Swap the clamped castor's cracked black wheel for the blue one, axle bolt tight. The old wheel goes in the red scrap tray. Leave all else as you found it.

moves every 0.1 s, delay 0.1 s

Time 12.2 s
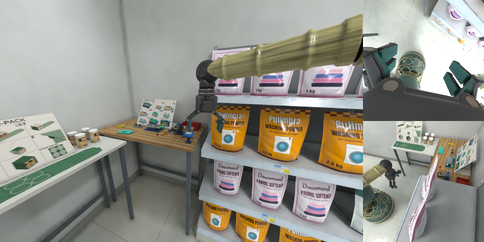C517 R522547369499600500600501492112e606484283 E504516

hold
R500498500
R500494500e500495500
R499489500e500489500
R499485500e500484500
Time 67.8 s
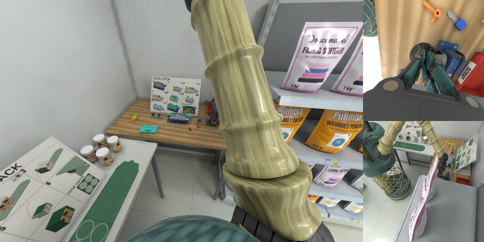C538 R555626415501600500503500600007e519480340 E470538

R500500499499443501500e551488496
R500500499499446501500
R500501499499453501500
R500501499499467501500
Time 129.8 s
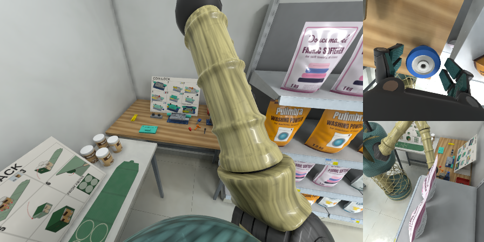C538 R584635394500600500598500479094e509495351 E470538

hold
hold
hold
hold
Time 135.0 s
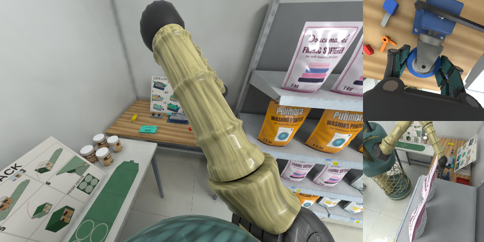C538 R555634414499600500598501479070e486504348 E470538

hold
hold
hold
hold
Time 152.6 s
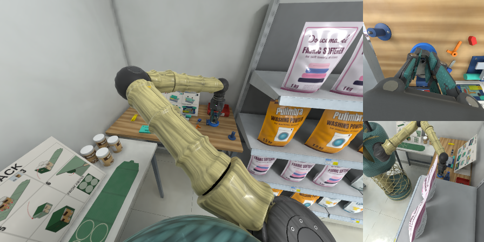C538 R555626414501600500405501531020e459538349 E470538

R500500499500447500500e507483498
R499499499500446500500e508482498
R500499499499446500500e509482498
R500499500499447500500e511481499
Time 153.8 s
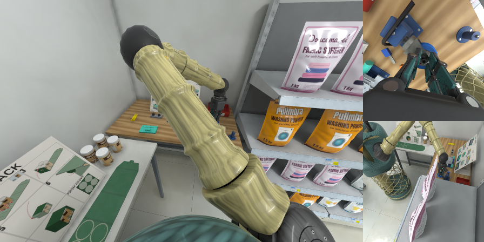C538 R555626414500600500549500413020e474511346 E470538

R500499500500444500500e524474497
R500500500500444500500
R499500499500443500500e528474496
R499499499499442500500
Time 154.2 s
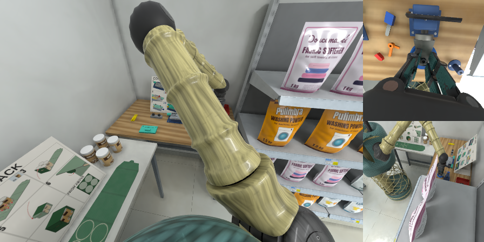C538 R555626415500600501598500478020e485500344 E470538

R500499499499442500500e535473496
R500499500500442501500e539473496
R500499500500441501500
R500499500500441500500e544476495
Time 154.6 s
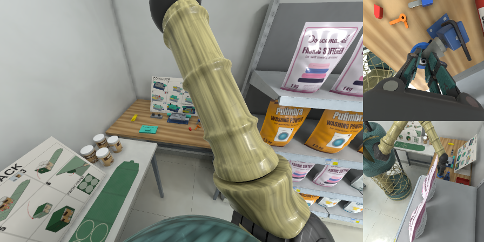C538 R555626414499600500579501561020e502488342 E470538

R500499500500442500500
R499500499500442500500e545482495
R500500500500442500500
R500500499499442500500e547487496
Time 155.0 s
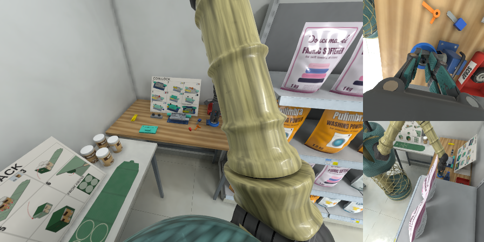C538 R554626414500600500504500600020e522480340 E470538

R500499500499441500500
R499499500500442501500e547492496
R499499500500449501500
R499500499500457500480e547497496
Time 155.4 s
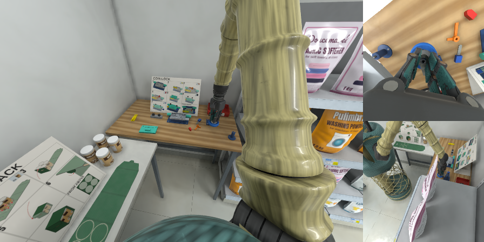C538 R554626414500600500427500568020e541476338 E470538

R500500499500474500500
R501500500500491500500
hold
R499499500500503500500
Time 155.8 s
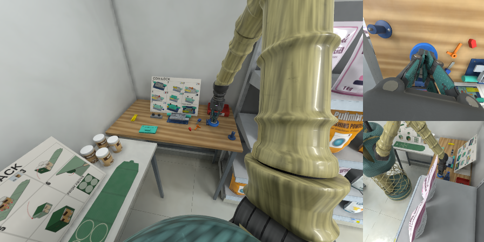C538 R554626414500600500409501541007e550476337 E469538

R499499499500522500500
R500499499500543500500
R499499499500554499500
R499499499500557499500e451506504
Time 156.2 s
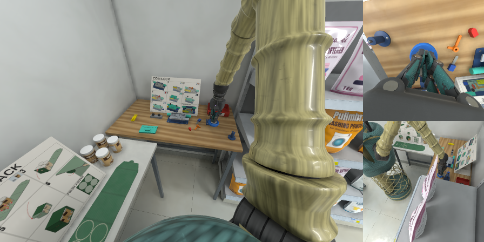C538 R554626414500600500426500567007e544476338 E469538

R500499499500557499500
R500499499500557499500e448511504
R500499499500556499500
R500499499500556498500e447517505
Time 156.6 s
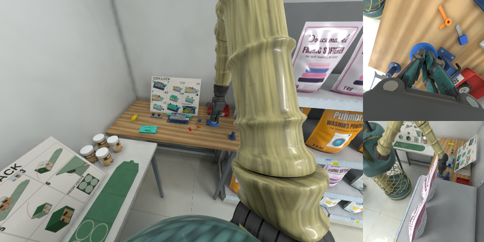C538 R555626414499600500511500599007e520480340 E470538

R500499499500556498500
R499499499500556499500e449523505
R499499499500556499500
R499499499500556499500e454527505
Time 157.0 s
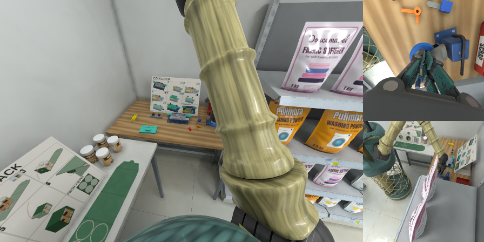C538 R555626414499600500581501558007e500489342 E470538

R500499499500556499500
R500498499500555499500e461529505
R500498499500555499500
R499498500500556499500e467530504
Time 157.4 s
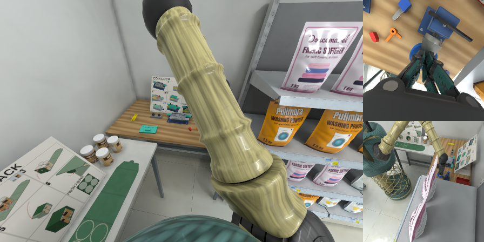C538 R555626414499600501598501479007e484500344 E470538

R499498500500556499500
R499498500500556499500e473529504
R500498500500556500500e476528504
R500498500500556500500
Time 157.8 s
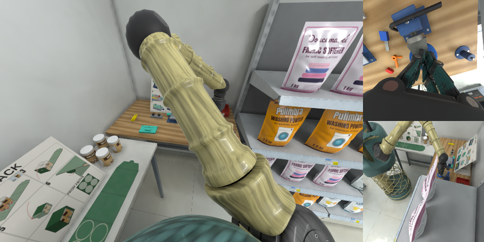C538 R555626414500600500559500419007e475510345 E470538

R500498500500555499500e481525502
R500498500500553499500e482525502
R499498500500553499500
R499498500501553499500e486522502
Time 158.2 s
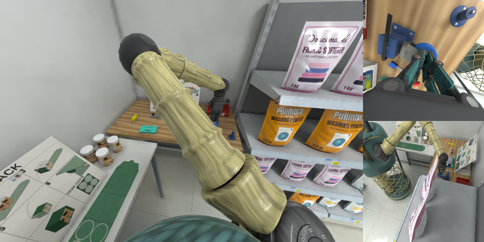C538 R555626414500600500472500404007e466522347 E470538

R500498500501553499500
R500498500500553499500e488521502
R500499500500554500500
R500499500501554499500e490519501
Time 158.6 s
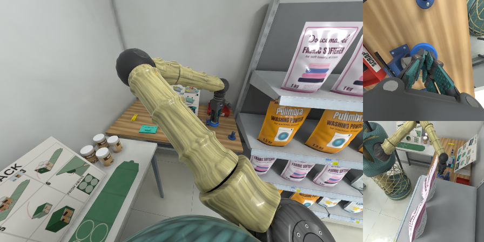C538 R555626414500600500412500453007e462531348 E470538

R500499500501553499500e490520501
R500499500500553500500
R500499500500551500500e494515502
R500499499500545499500
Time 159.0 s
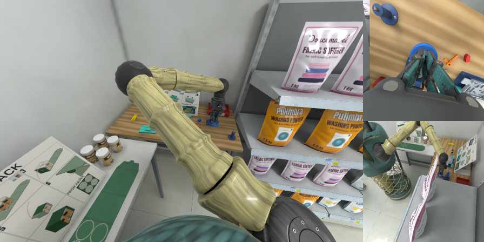C538 R555626414500600500404500529007e459539349 E470538

R500499500500533499500e495511500
R500499499500517500500
hold
hold
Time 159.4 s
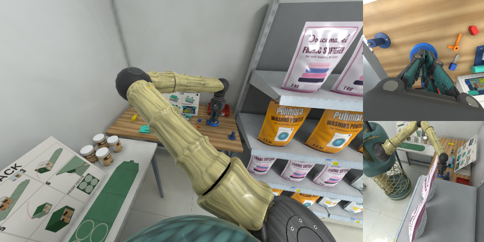C538 R555626414500600499423500564007e458541350 E470538

hold
hold
hold
hold
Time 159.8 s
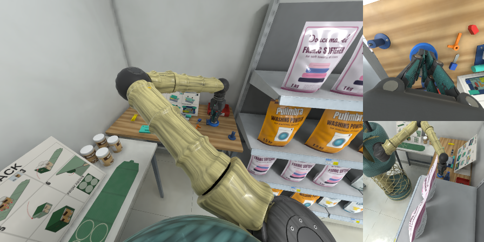C538 R555626414500600499423500564007e458541350 E470538

hold
R500499500500500500513
hold
hold
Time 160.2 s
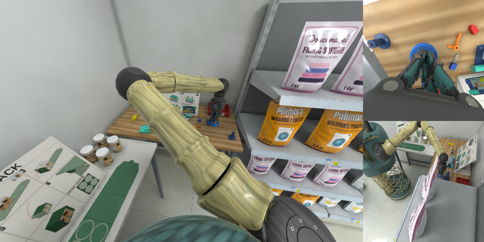C538 R555626415500600499423500564018e458541350 E470538

R499499499
R499499499500498500500
R500499500500482500500e500496499
R500500500500462500500
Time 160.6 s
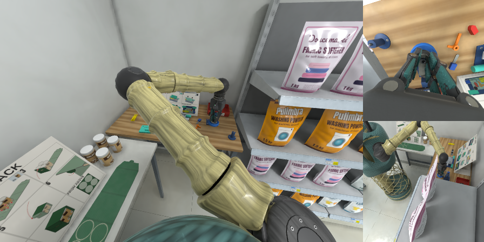C538 R555626414500600499421500561020e458540350 E470538

R500500500500450500500e505485498
R500499499500447500500e505486498
R500499499500446500500
R499499500500446500500e507482497
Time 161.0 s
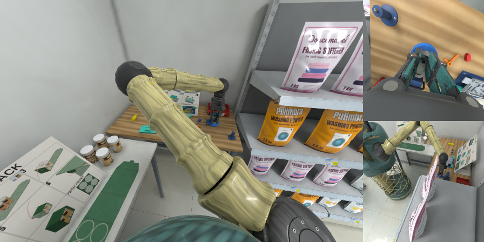C538 R555626414500600500400500492020e460534349 E470538

R500499500500447500500
R500500500500447500500e509482498
R500499499499447500500
R499499499499447500500e511481498
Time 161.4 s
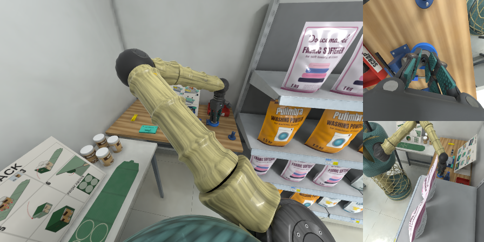C538 R555626414500600500436501423020e464525348 E470538

R499499500500447501500e512480498
R500500500500447500500
R500499500500446500500e516477497
R500499499500445500500
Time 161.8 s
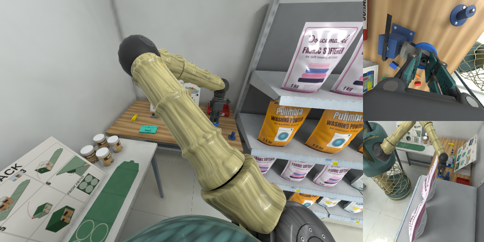C538 R555626414500600500499500400020e469519347 E470538

R500499499500445500500e520475497
R500499500499444500500
R499499500499444500500e523475497
R500499500500444500500
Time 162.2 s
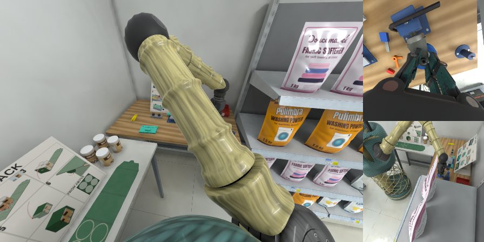C538 R555626415500600500580500440020e480505345 E470538

R500499499500444500500e529474495
R500499499500444500500e531475496
R500499500500444500500
R499499500500444500500e537474496
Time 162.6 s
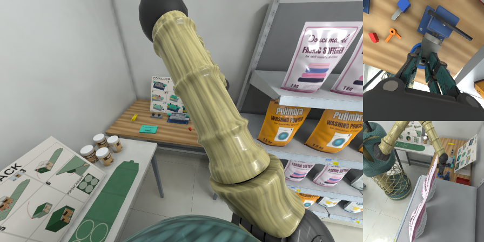C538 R555626414500600500598500519020e494493343 E470538

R500500499499445500500
R499500499499445500500e541479496
R499499500500444501500e543480495
R500499500500444501500
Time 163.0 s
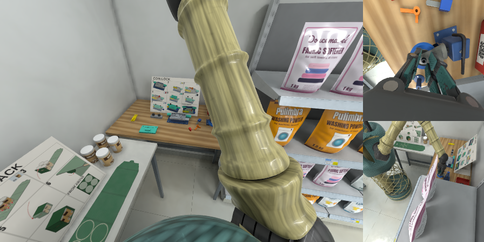C538 R555626414500600500552500585020e511484341 E470538

R500499500500444500500
R500500500500444500500e545487496
R500500500499445500500
R499500499499445500500
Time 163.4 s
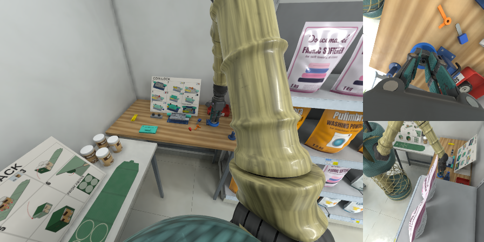C538 R555626414500600500472500596020e530478339 E470538

R499499499500447501500e545493496
R500499499500453501500
R500499500500463500480e537499497
R499500500500480500500
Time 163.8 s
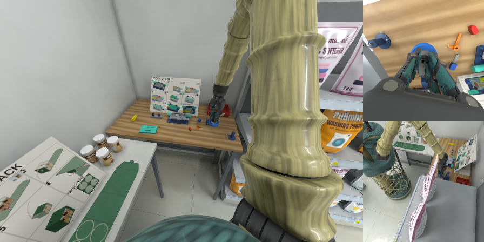C538 R554626414500600500414500551020e548476337 E469538

hold
hold
R499499499500507500500
R499499499500528500500
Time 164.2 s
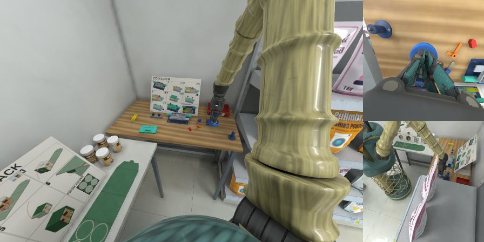C538 R555626414500600500410500543007e550476337 E470538

R499499499500547500500e461502503
R499499499500555499500
R499499499500556499500e450506504
R500499499500556499500
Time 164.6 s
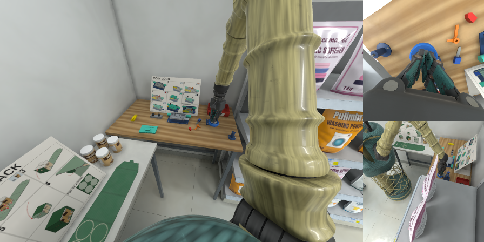C538 R555626414499600500456500590006e533477339 E470538

R500499499500556499500e448512505
R500499499500556499500
R499499499500556499500
R499499499500556499500e449521505
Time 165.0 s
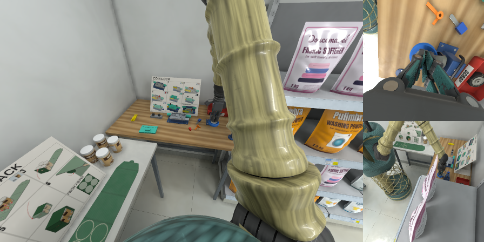C538 R555626414499600500537500593006e514483341 E470538

R499499499499556499500
R499499499499556499500e453526505
R500499499500556499500
R500499499500556499500e459528504
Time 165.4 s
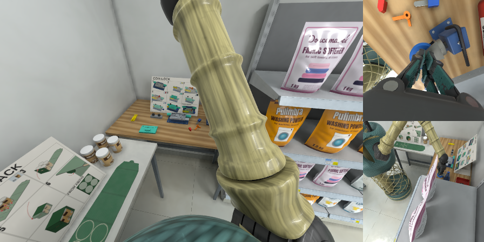C538 R555626414499600500594501534006e495493343 E470538

R500498500500555499500
R499498500500555499500e464530504
R499498500500556499500
R499498500500556499500e471530504
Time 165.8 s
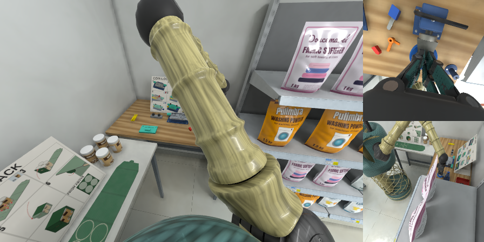C538 R555626414499600500589501454006e480505345 E470538

R500498500500556499500
R500498500500556499500e477528504
R500498500500555500500e479527504
R499499500500554499500
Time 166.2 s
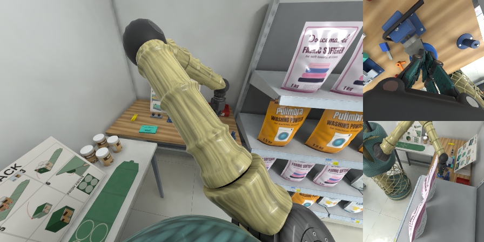C538 R555626414500600500525500403006e470517347 E470538

R499499500500554499500e484523502
R500499500501554499500e485523502
R500499500501553499500e487522502
R500499500501553500500e489520502
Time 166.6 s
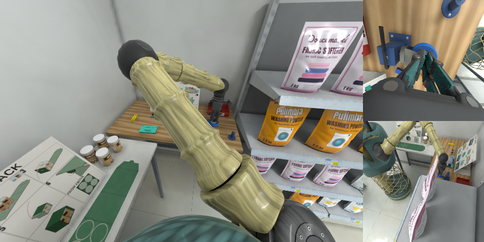C538 R555627414500600500448500415006e464526348 E470538

R500499500500553500500
R500499500500553499500e491519502
R500499500500553499500e489520501
R500499500500553499500
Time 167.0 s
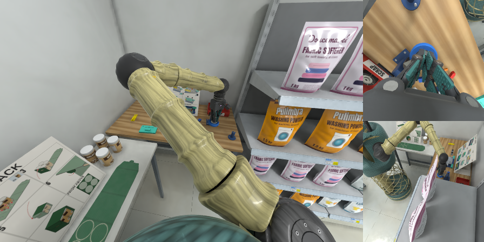C538 R555627414500600500403500477006e460535349 E470538

R500499500501553499500e493516501
R500499500501549500500e493516501
R500499500500543500500
R500499500500529499500
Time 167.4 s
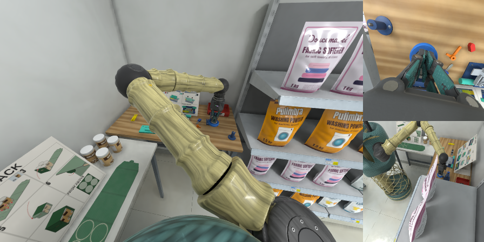C538 R555627414500600500413500549006e458541350 E470538

hold
R500499500500502500500
hold
hold
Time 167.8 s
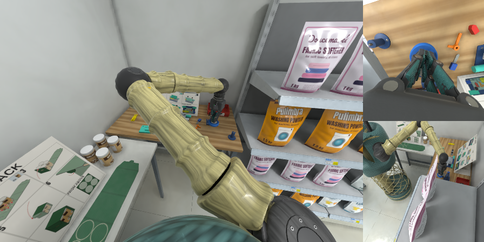C538 R555627414500600499423500564006e458541350 E470538

hold
hold
R500499500500500500514
hold
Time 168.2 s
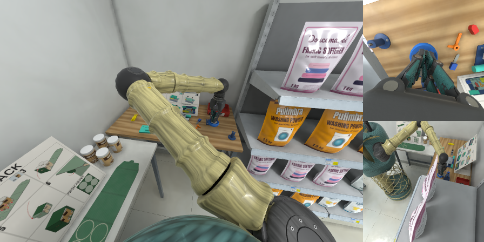C538 R555627414500600499423500564006e458541350 E470538

hold
hold
hold
R500500499500486500500e499499499
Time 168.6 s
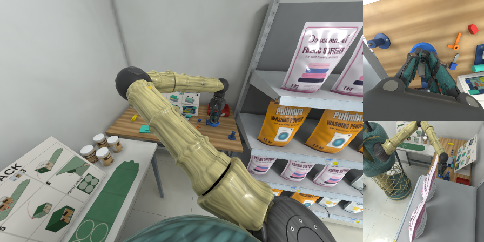C538 R555626415500600499423500564020e458541350 E470538

R500500499500465500500
R500500499500451500500e505486498
R500499499500446500500e505485498
R500499500500446500500
